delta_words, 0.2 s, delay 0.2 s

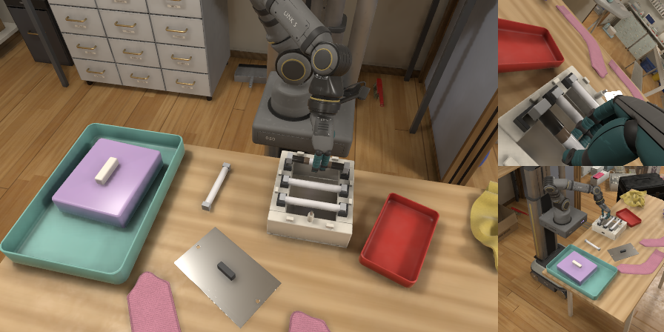R 151 597 534, 2 99 10, -21 10 -97, 12, tips 12 28 105, 17 52 105, 3 52 105. Base. Camera 689, -1 75 66, 100 1 0

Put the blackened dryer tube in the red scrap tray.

R right 1 up 16 tipaway 0 close 12t500505499i500496499m500499499 B500500500
